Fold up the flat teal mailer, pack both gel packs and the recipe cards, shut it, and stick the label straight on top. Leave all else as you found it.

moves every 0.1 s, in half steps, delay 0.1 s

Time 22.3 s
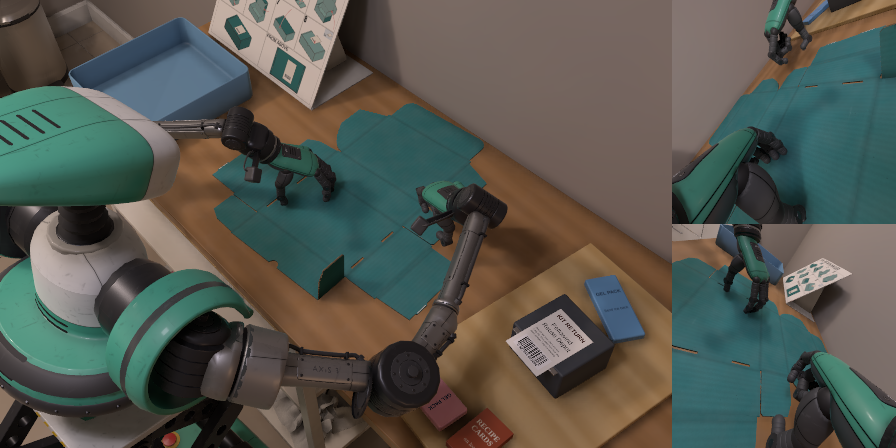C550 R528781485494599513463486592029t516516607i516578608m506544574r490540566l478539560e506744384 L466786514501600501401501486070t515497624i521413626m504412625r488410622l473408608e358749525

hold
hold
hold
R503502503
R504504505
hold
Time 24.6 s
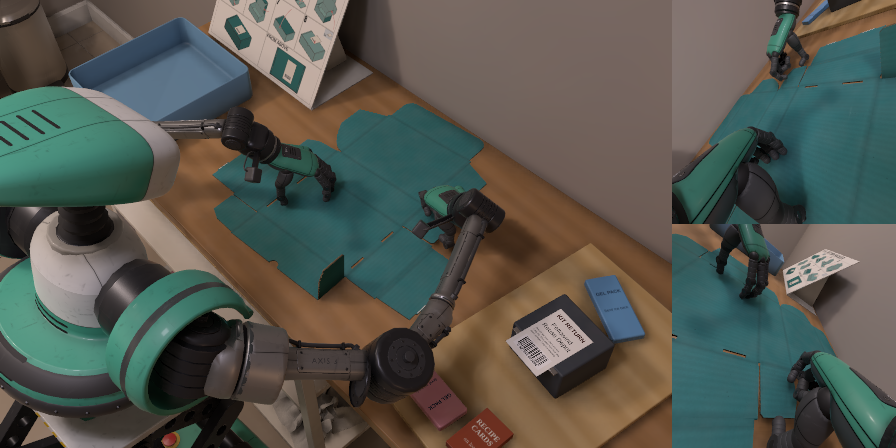C550 R529789491495599513464486592030t515515608i516578608m506544574r490540566l478539560e505745390 L466786514501600501401501486070t515497624i521413626m504412625r488410622l473408608e358749525

R488462514
R486466517t502502499
R483468520
R484474517t502502499
R502490499
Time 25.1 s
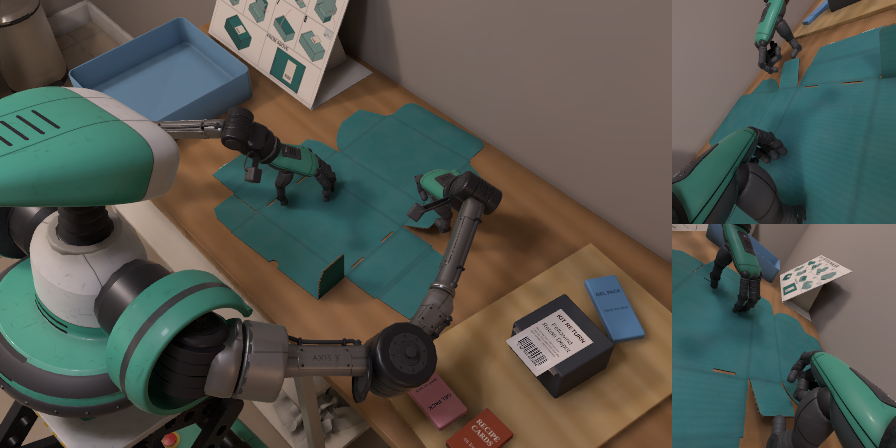C550 R527779494495599513464486592029t516516607i516578608m506544574r490540566l478539560e506743392 L466786514501600501401501486070t514497624i521412626m504412625r488410622l472408608e358749525

R524514476
R535536469
R527552477t499499501
R506554498
R488548514e493512506
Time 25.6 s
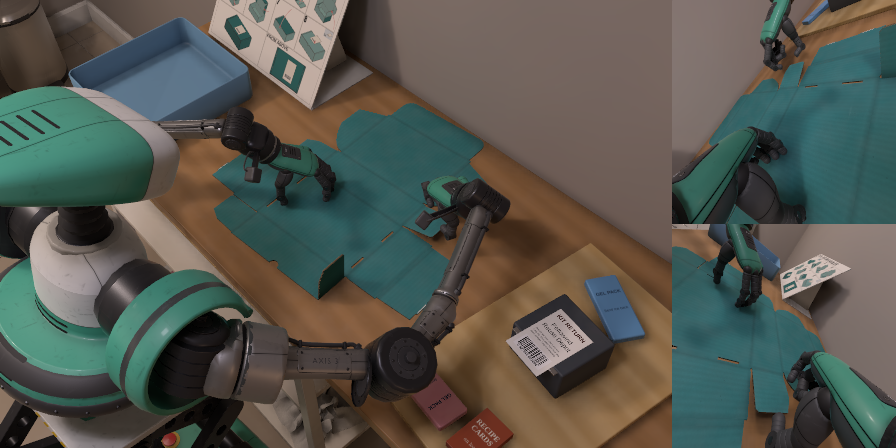C550 R531786489495599513464486592028t517518607i516578608m506544574r490540566l478539560e505745390 L465786514501600501401501486070t515497624i521412626m504411625r488410622l473408608e358749525

R472516531t500499500
R462482541
R457454544
R458446542
R455452545
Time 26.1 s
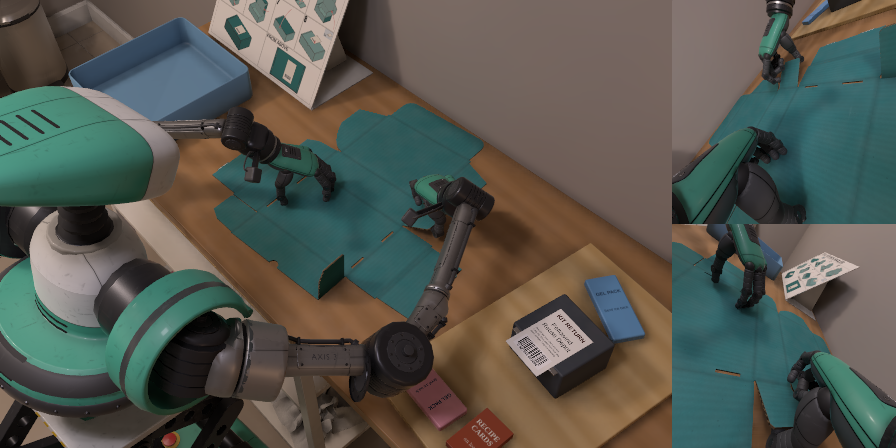C550 R523784497495599513464486592030t516516607i516578608m506544574r490540566l478539560e505744394 L466786514501600501401501486070t515497624i521412626m504411625r488410622l472408608e358749525

R446470551
R444492556
R444512556
R450536550t500501499e486508536
R457552544
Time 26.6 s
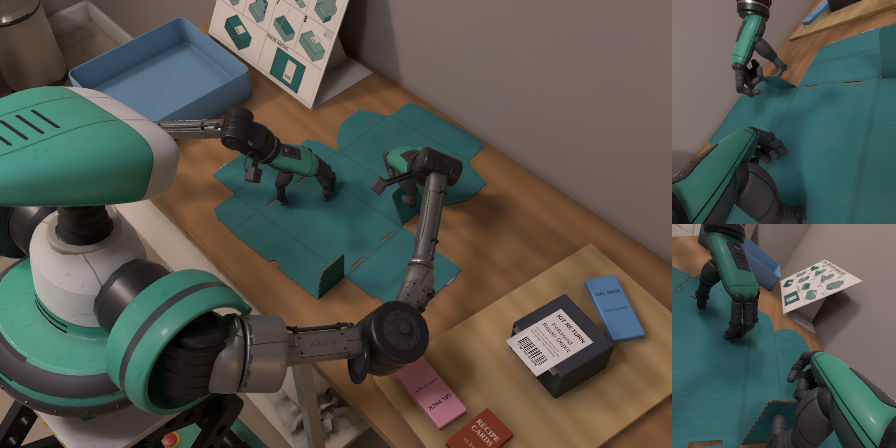C550 R510780510495599513464486592030t516516607i516578608m506544574r490540566l478539560e502744403 L466786514501600501401501486070t515497624i521412626m504411625r488410622l472408608e358749525

R472552531
R482544518
R494526508
R502508499
R518478484t500499500
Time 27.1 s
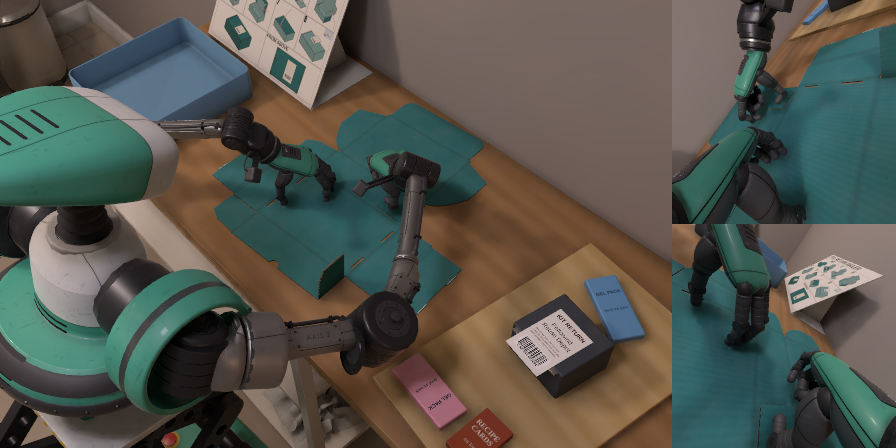C550 R504789515495599513464486592028t516517606i516578608m506544574r490540566l478539560e500747407 L466786514501600501401501486070t514497624i521412626m504411625r488410622l473408608e358749525

R538444466
R553418453
R556420448t500499500
R555434438
R551450426498496501500e521476444
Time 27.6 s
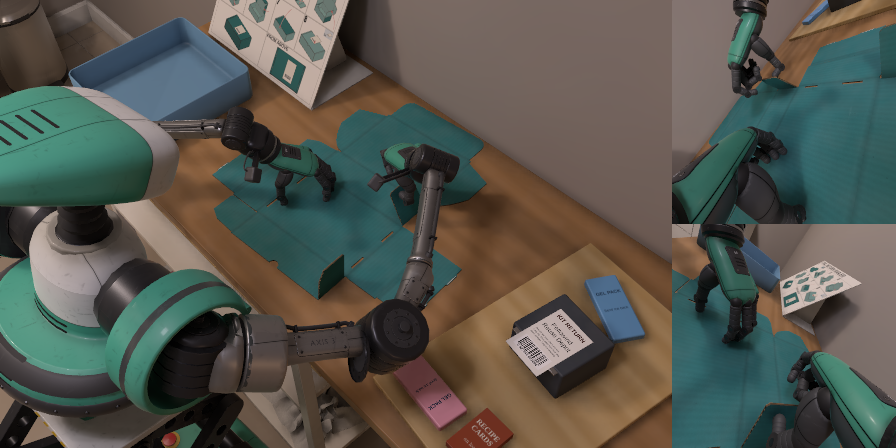C550 R513776507495599514464485592029t516517607i516578608m506544574r490540566l478539560e504742400 L466786514501600501401501486070t515497624i521412626m504411625r488410622l472408608e358749525

R545472412498492501500e517484430
R534490402500488500500e512492421
R527510396500488500500
R524522397499488502500
R520536400499488502500
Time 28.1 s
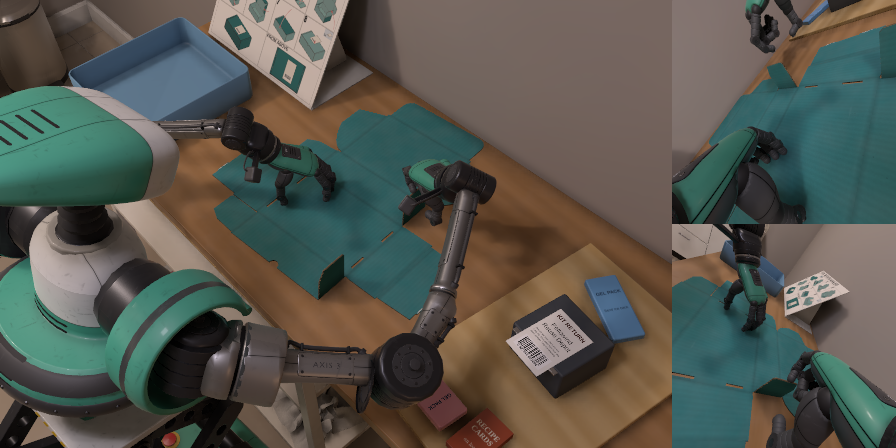C550 R523769484495599514458486590029t516517607i516578608m506544574r490540566l478539560e508739382 L466786514501600501401501486070t515497624i521412626m504411625r488410622l472408608e358749525

R517546403499488502500
R515554404498488501500
R514550412498490501500
R510534443498492501500
hold
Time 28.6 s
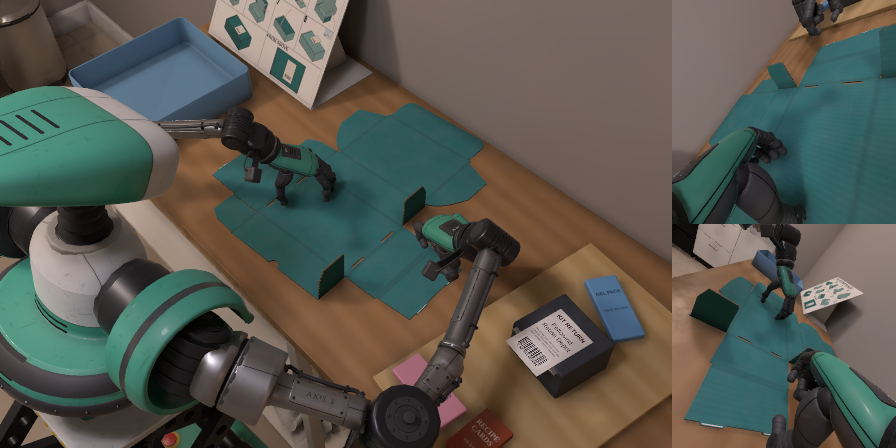C550 R527780458493599513450486585029t516517607i516578608m506544574r490540566l478539560e504740361 L466786514501600501401501486070t515497624i521412626m504411625r488410622l472408608e358749525

R502504499
hold
hold
R498520501
R496538501
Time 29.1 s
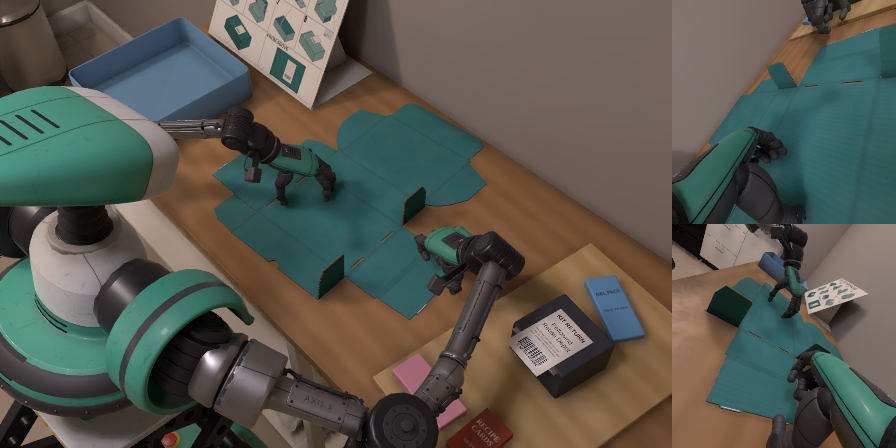C550 R527782457493599512448486585029t516517607i516578608m506544574r490540566l478539560e504740361 L466786514501600501401501486070t515497624i521412626m504411625r488410622l472408608e358749525

R496548499
R496544501e497506497
R496536501
R497524505
R493512511
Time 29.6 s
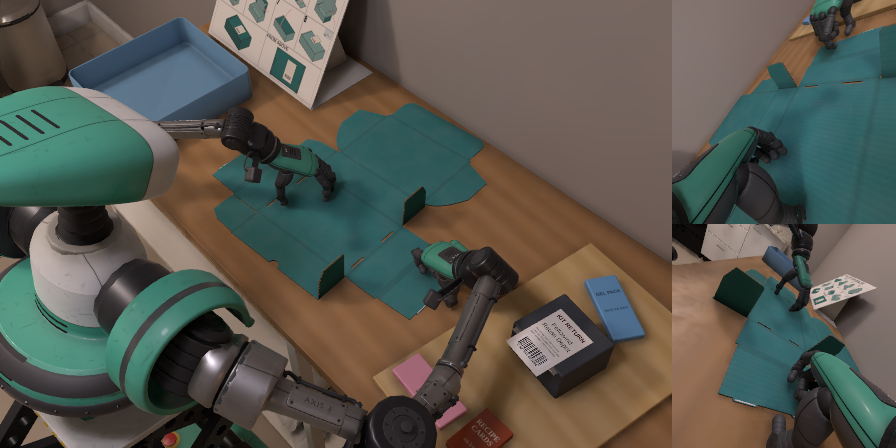C550 R525791457493599512448486584029t516517607i516578608m506544574r490540566l478539560e504742361 L466786514501600501401501486070t515497624i521412626m504411625r488410622l473408608e358749525

R489506514
R491506511
hold
Rt501500500
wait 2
R497492505
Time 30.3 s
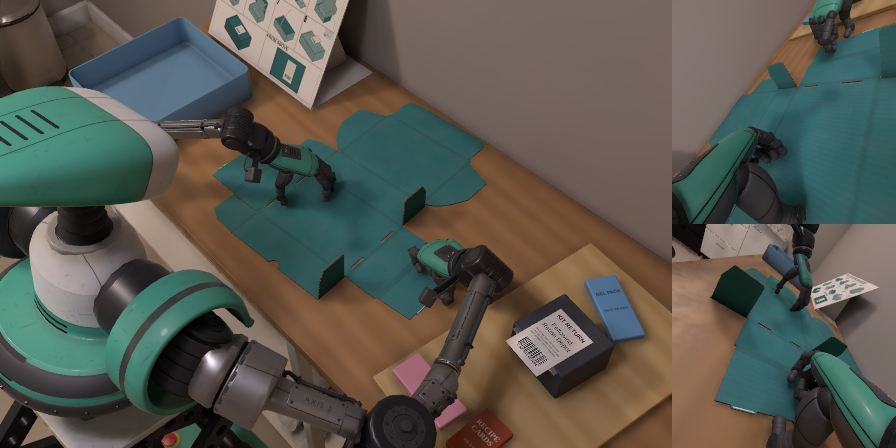C550 R524791458493599512449486585029t516516607i516578608m506544574r490540566l478539560e504742361 L465786514501600501401501486070t515497624i521412626m504411625r488410622l473408608e358749525

R495478506
R494464508
R490462509
R487464512
R484466515
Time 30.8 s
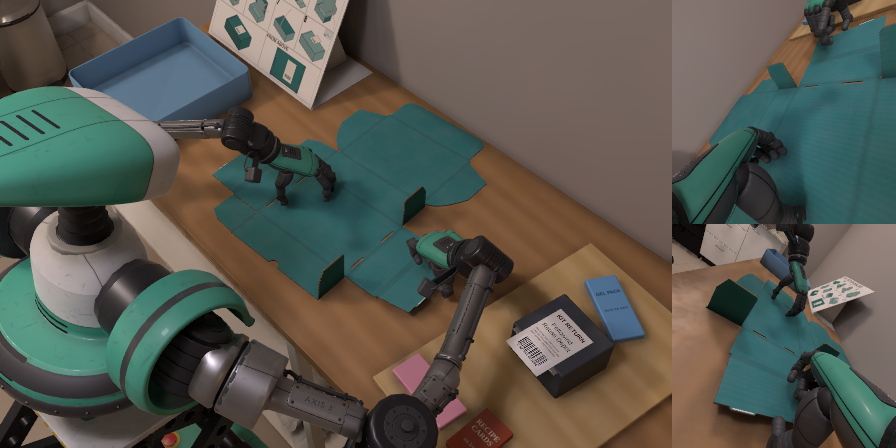C550 R523785459493599512449486585031t515515607i516578608m506544574r490540566l478539560e504741361 L466786514501600501401501486070t514497624i521413626m504412625r488410622l472408608e358749525

R483468520t502502499
R479472521t502503499
R476476524
R476478524t502503499
R482488518t502503499
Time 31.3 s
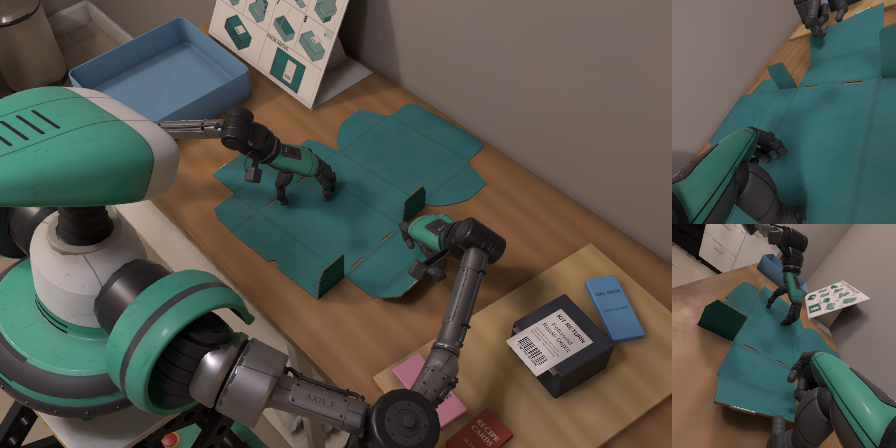C550 R519777463493599512448486585030t516516607i516578608m506544574r490540566l478539560e505739363 L466786514501600501401501486070t514497624i521413626m504412625r488410622l472408608e358749525

hold
hold
hold
hold
R518512484t502500500
R540524465
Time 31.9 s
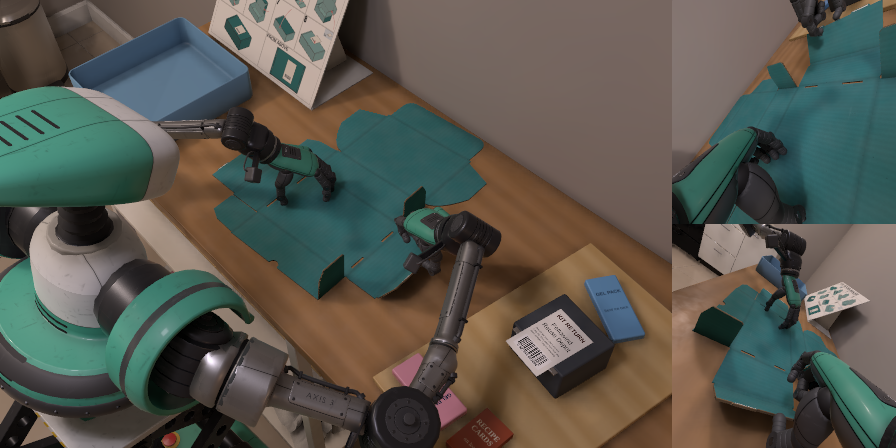C550 R518776464493599512448486585028t516518606i516578608m506544574r490540566l478539560e505739363 L466786514501600501401501486070t514497624i521412626m504411625r488410622l472408608e358749525

R546542459t500499500
R533560471e494504487
R512566492t498499501
R493558511
R471534528t499499500
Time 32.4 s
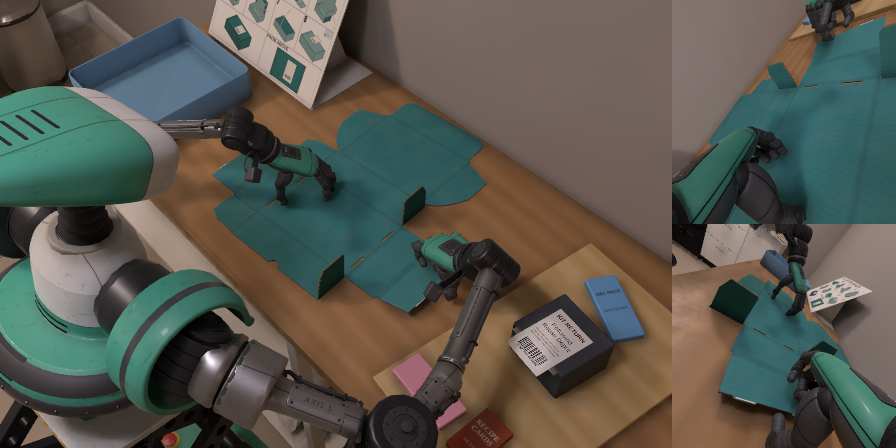C550 R525788457493599512448486585028t516517607i516578608m506544574r490540566l478539560e504742361 L465786514501600501401501486070t515497624i521412626m504411625r488410622l472408608e358749525

R461506539
R460462541
R465430536
R466410533
R465410536
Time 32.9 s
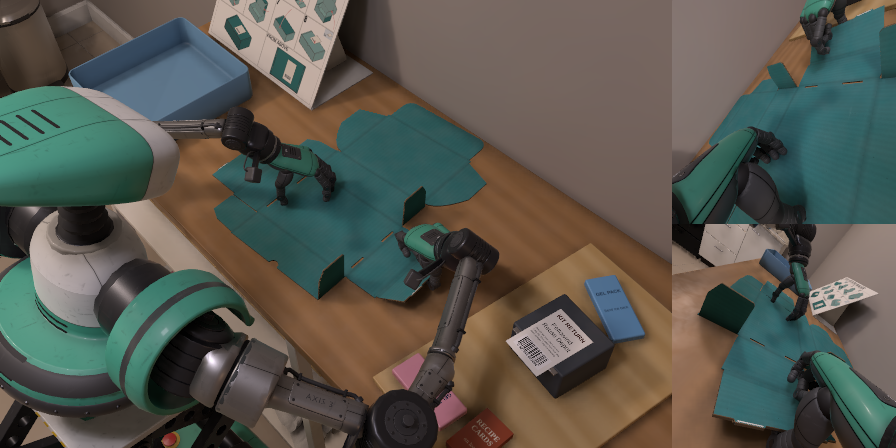C550 R518784464493599512448486585030t516516607i516578608m506544574r490540566l478539560e504742363 L466786514501600501401501486070t514497624i521413626m504412625r488410622l472408608e358749525

R457416544
R448426551e514484540
R442438557
R437452562
R431468569
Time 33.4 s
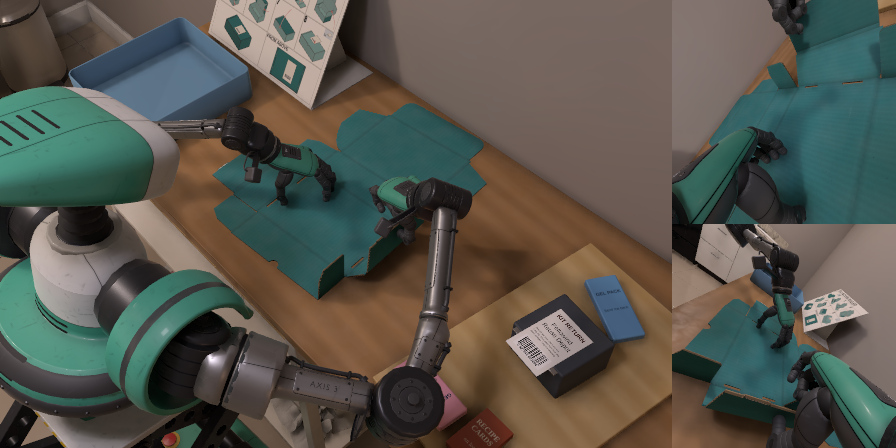C550 R504763477493599512448486585030t516516607i516578608m506544574r490540566l478539560e508738375 L466786514501600501401501486070t515497624i521412626m504411625r488410622l472408608e358749525

R427482572t501501500
R425500572
R434508566
R474494526
R521468485e506482486 L496512499
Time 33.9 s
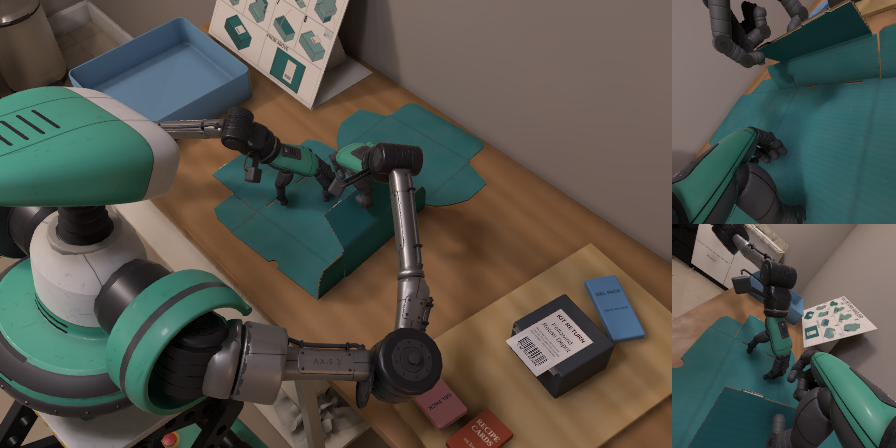C550 R488761492492599512448486584029t516517607i516578608m506544574r490540566l478539560e507740388 L466786514501600501401501486070t515497624i521412626m504411625r488410622l473408608e358749525

R550454458e509472462 L496478499
R548456457500502500500 L492442500499504498500
R525488472498514501500t499500500 L478418504501514496500t500501500
R502524491494528500500 L456430505499524496500t500501500
R490540503493530498500 L453458504499524496500
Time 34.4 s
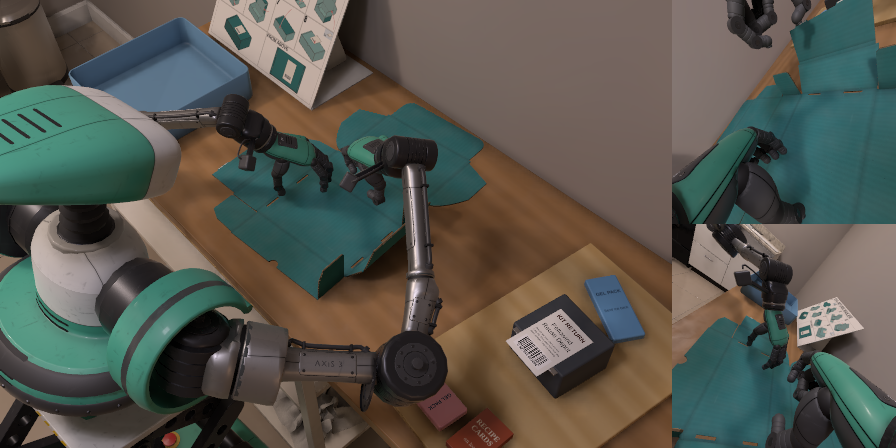C550 R496753486493599512451486586029t517517607i516578608m506544574r490540566l478539560e509736382 L464777515502600501401502489069t515495624i521411626m504411625r488410622l472408608e356745526

L471482502499514496500
R498508501
hold
R500500500500500500500 L500500500500500500500
R498508501498508501500 L487496500499508498500
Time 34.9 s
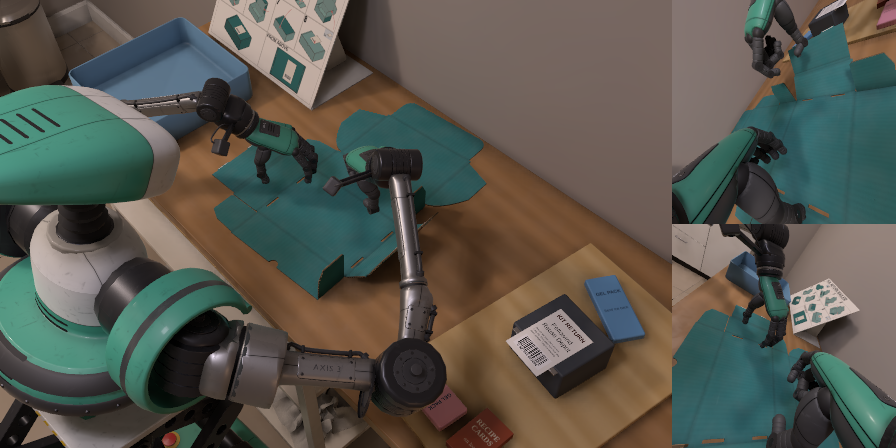C550 R495758486495599510463489592029t516517607i516578608m506544574r490540566l478539560e508737380 L458772515504600500400504500070t515496624i521411626m504411625r488410622l472408608e349742527

R494522500496518499500 L469494501498516499500
R490538501494528500500 L453494504497526497500
R488544503493534498500 L443496504498532494500
R487548506493536498500 L437496504498536494500
R487548506493536498500 L435496505498536494500
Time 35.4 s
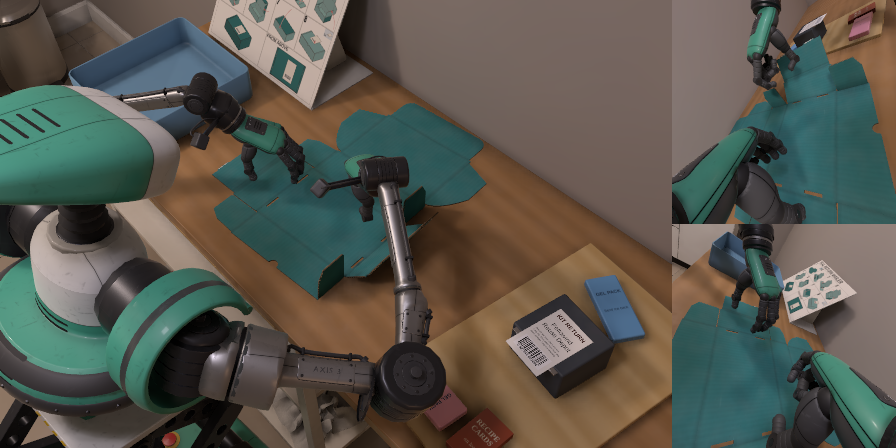C550 R493765486498600506482493598029t516517607i516578608m506544574r490540566l478539560e508738379 L448770516507600498402508519070t515496624i521411626m504411625r488410622l472408608e337738526

R487550506493536498500 L437496504498536494500
R487548506493536498500 L437496506496536495500
R491534505498528499500 L437498506496536495500
R497516503499514498500 L437496506496534495500
L453498504499526496500
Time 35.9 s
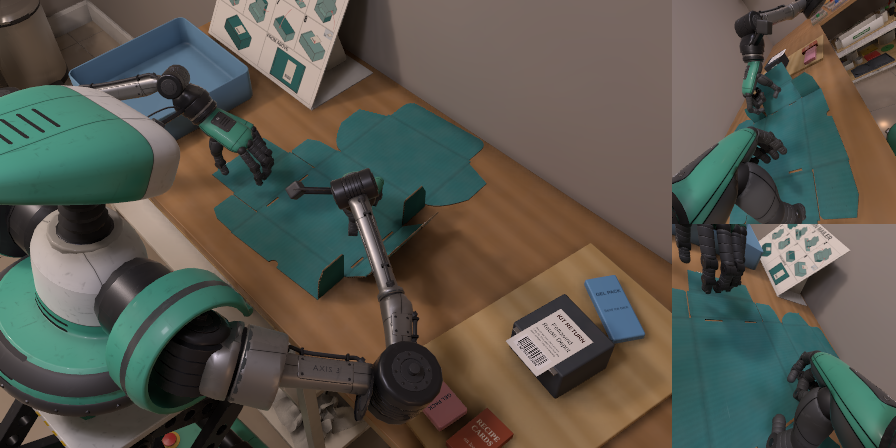C550 R490776488500600502510498599029t516517607i516578608m506544574r490540566l478539560e507742381 L432769517511599494413513548070t515496624i521411626m504411625r488410622l472408608e324732522

L475498501
hold
hold
hold
hold
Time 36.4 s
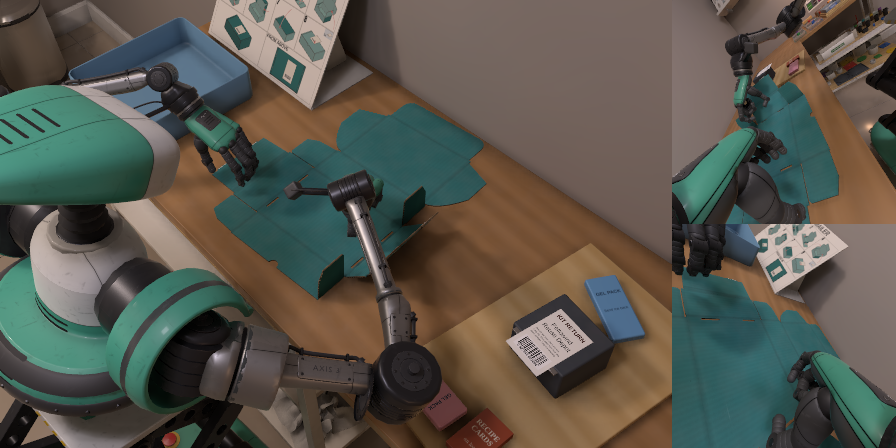C550 R490776488500600502510498599029t516517607i516578608m506544574r490540566l478539560e507742381 L428769517512599493418514555070t515496624i521411626m504411625r488410622l472408608e322731521

R498498499 L500500500
R497498497
hold
R499498498
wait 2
Li500498500
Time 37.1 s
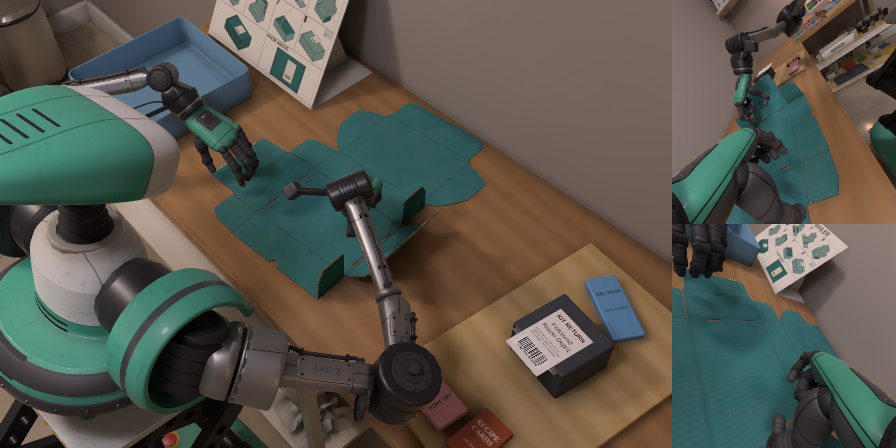C550 R490776487500600502510498599029t516517607i516578608m506544574r490540566l478539560e507742381 L428769517512599493418514555070t515496624i521411626m504411625r488410622l472408608e322731521

Lt500504500i498494500m500512498r500507499l500502501
Lt500510501i496489500m501534482r500525491l502519502
Lt500514499i495489499m502541463r501545470l506545490
Lt500512499i496489498m502532458r502540453l507551464
Lt501507498m501514470r502524455l503532451
Lr501506474l501509462
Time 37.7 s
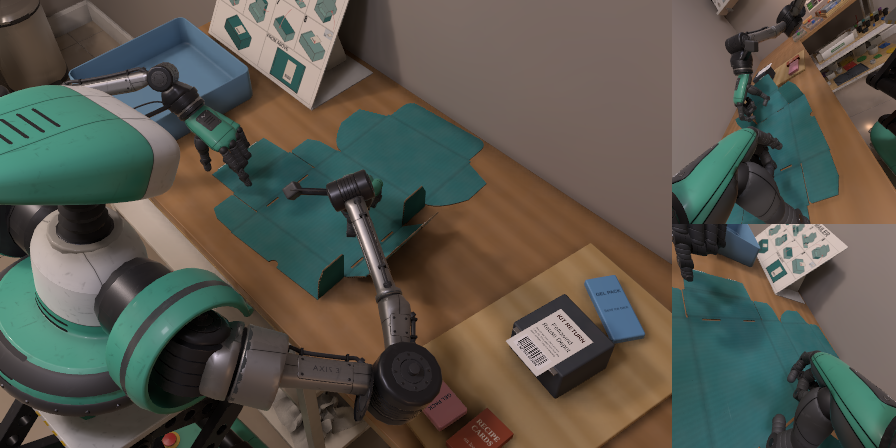C550 R490776487500600502510498599029t516517607i516578608m506544574r490540566l478539560e507742381 L428769517512599493418514555070t515511623i515395624m506456582r489459576l479463578e322731521

Lm500501494r501501494l500499485
Lm500500496r500500498
Lr500500498l501500498
Lr500500498l500499497
Lm500500499r500500498
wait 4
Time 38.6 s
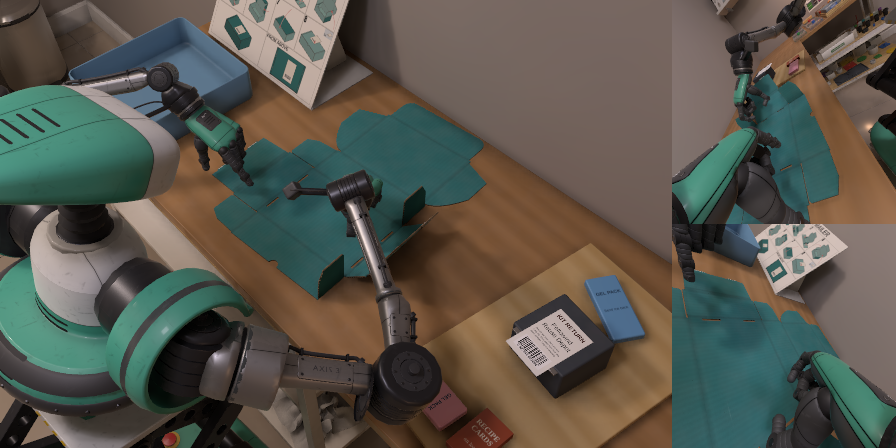C550 R490776487500600502510498599029t516517607i516578608m506544574r490540566l478539560e507742381 L428769517512599493418514555072t516512623i515394624m506457574r490460566l479461559e322731521

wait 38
R500520500 L499512498t500496501i500506502
R498538501 L499524498t500488502i500512502
R498552499 L498532499t500485501i500516500
R498548501 L498530501t500485496i500512497
R498546501 L498530499t500489491i500509490
R498542501 L499530498t500488484i500511484
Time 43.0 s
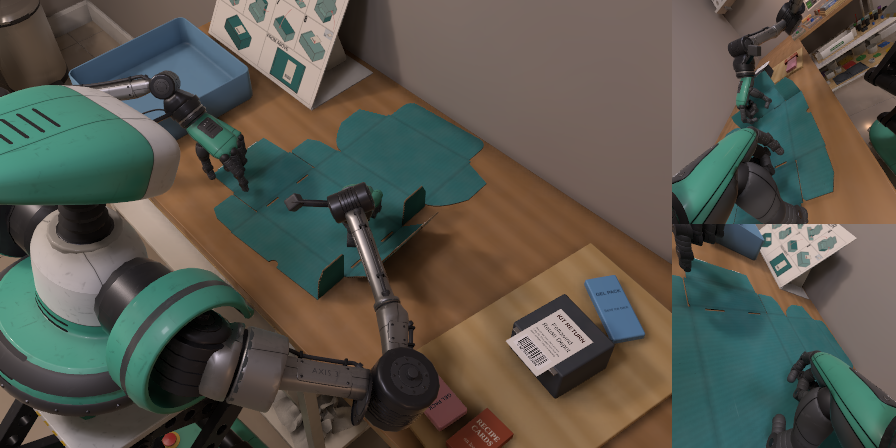C550 R490786488500600502510498599029t516517607i516578608m506544574r490540566l478539560e505746380 L428775517512599493418514555046t516495623i515412623m506457574r490460566l479461559e322732521

R500534500 L499530498t500491486i501509486
R500524500e499502498 L499530498t500495491i500503492
R500518500 L499530498t500498498i500500501
R502518499 L499530498t500494499i500505500m500500498r500500498l500499499
R502520499t500499500 L501532498t500498500i501502499m501500500r500500499l501500500
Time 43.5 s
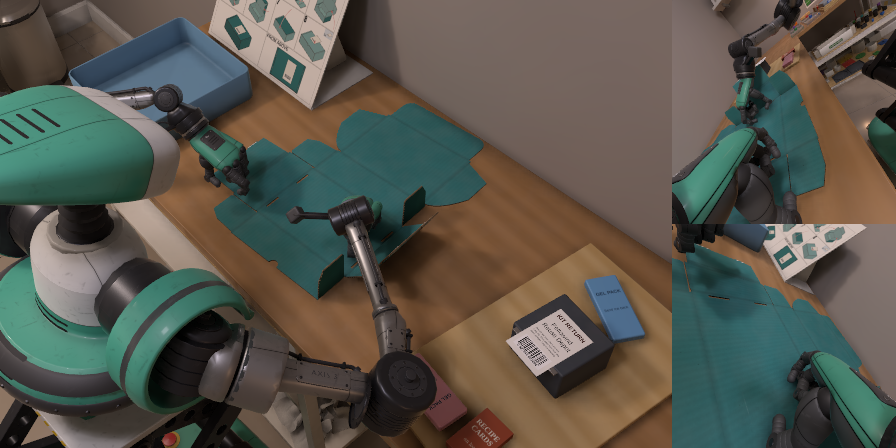C550 R489791488500600502510498599029t516517607i516578608m506544574r490540566l478539560e505747379 L427782516512599493418514555031t516485607i516421609m506457574r490460566l479461559e322734520

Rt501499500 L506532498t500495499i501506497m500500498r500500498l501500499
L506524498t500502499i500498498m500500501r500500501l500500501
Rt501498501 L506516500
L504512499l500500501
L506512498i500499500
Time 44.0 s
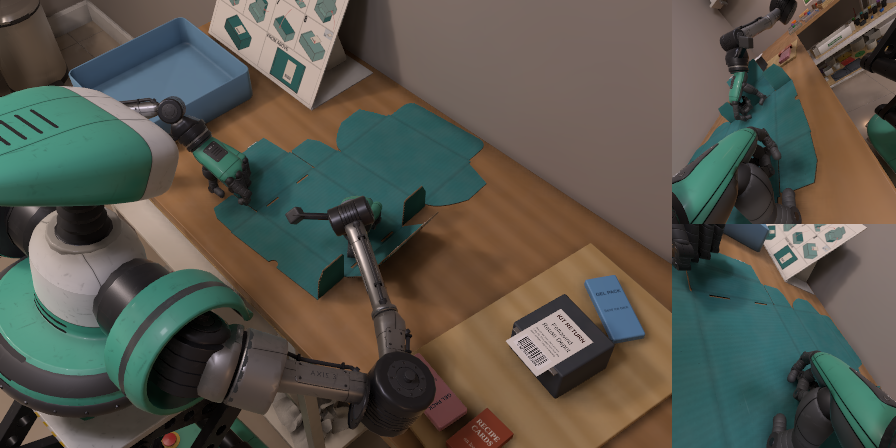C550 R489792488501600502510498599028t515518606i516578608m506544574r490540566l478539560e505747380 L428789516512599493418514555027t516482607i516424607m506457574r490460565l478461559e323736520

Rt501498501 L508508493
Rt501497501 L514504492
L510500493
Rt502497501
hold
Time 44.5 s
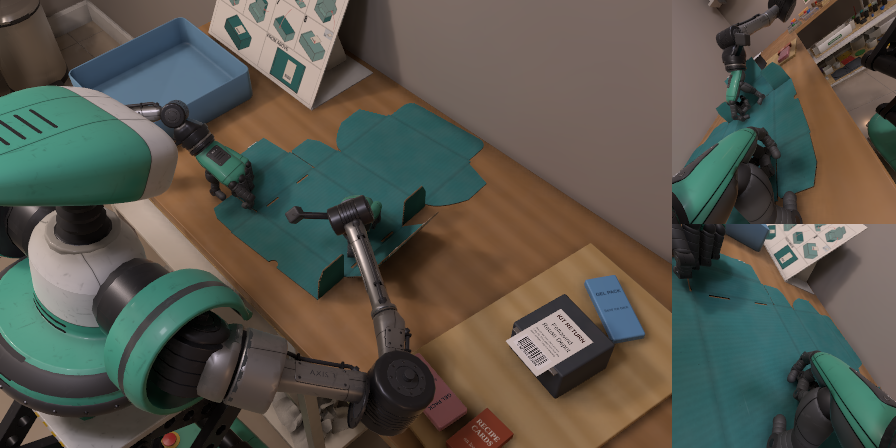C550 R489791488501600502510498599029t515516607i516578608m506544574r490540566l478539560e505747380 L429790515512599493418513555030t516485607i516423607m506457574r490460566l479461560e324738520

hold
L505488496
L507472496t500498499
L509462495t500497499e502486506
L512462492e506488507
Rt503498501 L516464489
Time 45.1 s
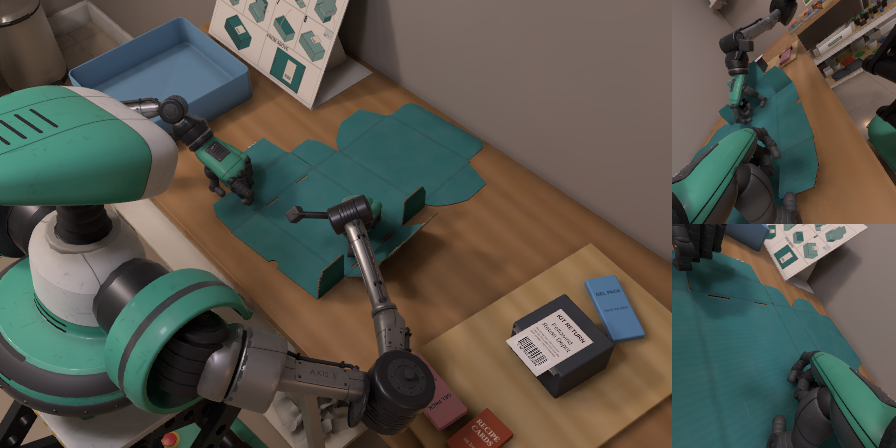C550 R489791488501600502510498599029t515516607i516578608m506544574r490540566l478539560e505747380 L430785514512599493418514555030t516485607i516423607m506457574r490460566l479461560e324736521

L519464486
L522468483t500496498
Rt503498500 L518474484t499496498
L499492504
L478514525
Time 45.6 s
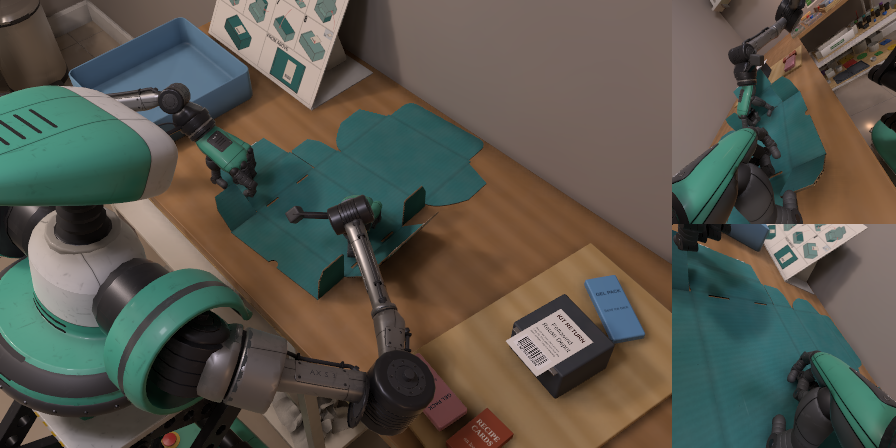C550 R489791488501600502510498599029t516516607i516578608m506544574r490540566l478539560e505747380 L432777511512599493418513555028t517483606i516423607m506457574r490460566l479461560e326736522

L470536534498500501500t499500500
L476550524t500502501
L495554506t501503501
L516546489t501502501
Rt501497501 L533514471
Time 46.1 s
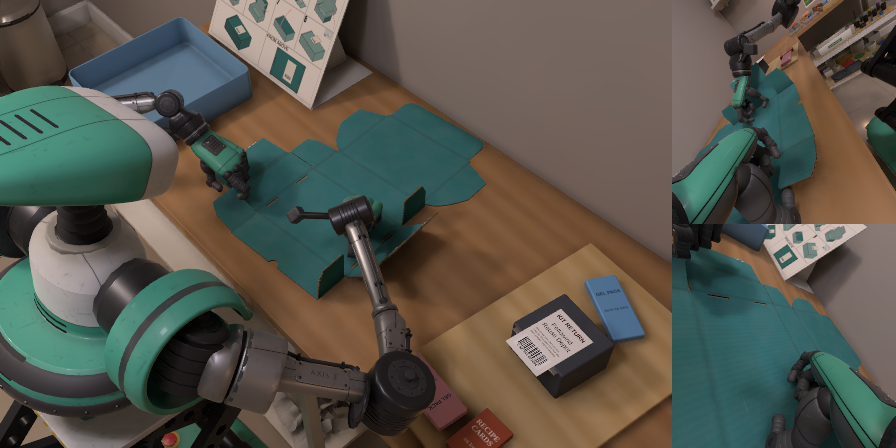C550 R490792488501600502510498599029t517517606i516578608m506544574r490540566l478539560e505747380 L428786516511599492418514555027t516482606i516423607m506457574r490460566l479461560e323735520

L541482463
L542454460
L543446462
L548452457e544510516
L554468451e555516515
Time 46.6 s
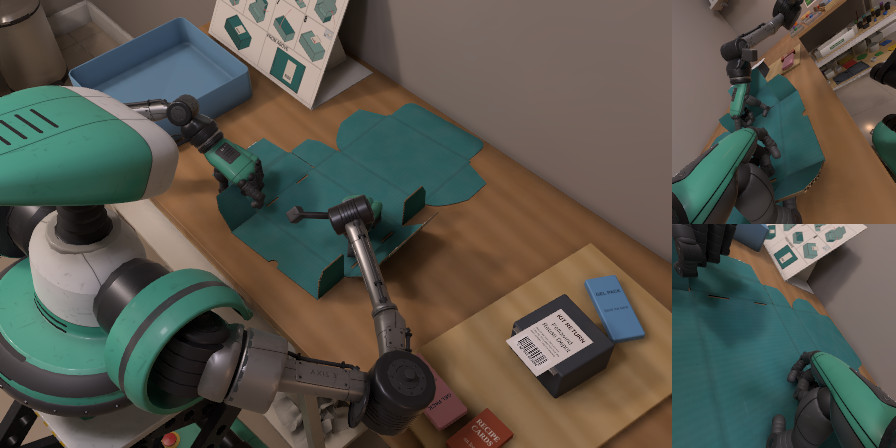C550 R489791488501600502510498599029t516516607i516578608m506544574r490540566l478539560e505747380 L437781507511599492418514555029t516483607i516423607m506457574r490460566l479461560e330740522

L559490447t499500500
L559510447
L552534451t499500499
L544548458
L531552472t500500499
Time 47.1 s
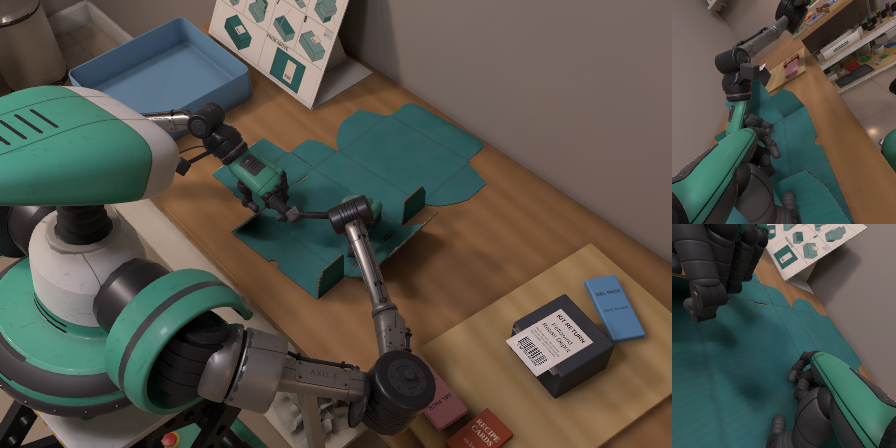C550 R489791488501600502510498599029t516516607i516578608m506544574r490540566l478539560e505747380 L451781493511599492418513555029t515483607i516423607m506457574r490460566l479461560e347748524

L518544484
L508526493
L501504502t501501500
L483472520
Rt502498501 L462436541
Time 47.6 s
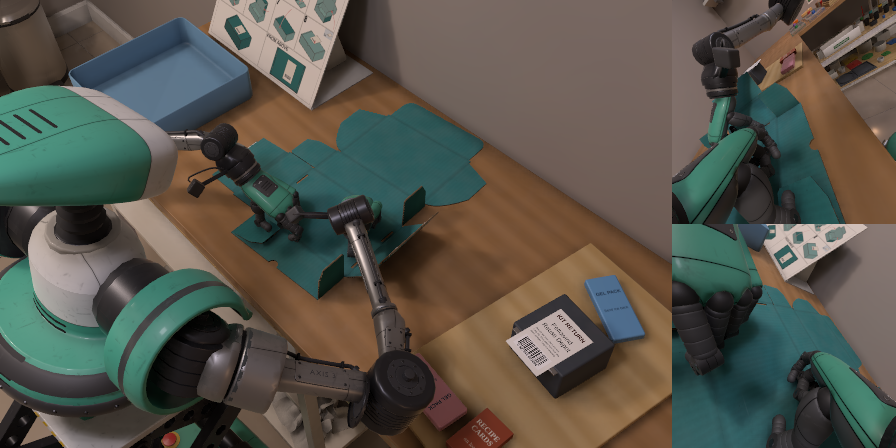C550 R489791488501600502510498599029t516516607i516578608m506544574r490540566l478539560e505747380 L454788490511599493418513555028t515483606i516423607m506457574r490460566l479461560e349751523

L448414555
L445418562
L459434579500498500500
L477452597501494502500
L501474610499490502500e500480506
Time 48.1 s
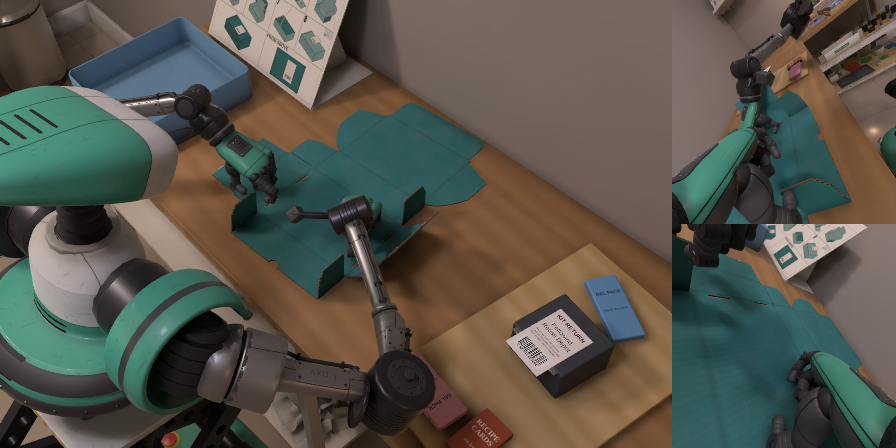C550 R489791488501600502510498599029t516517607i516578608m506544574r490540566l478539560e505747380 L443769506512599493417514554029t516484607i516423607m506457574r490460566l479461560e336739525

L522492615499486502500
L537512612500484500500
L546528607502484499500
L554540603502484499500
L558546597500482500500
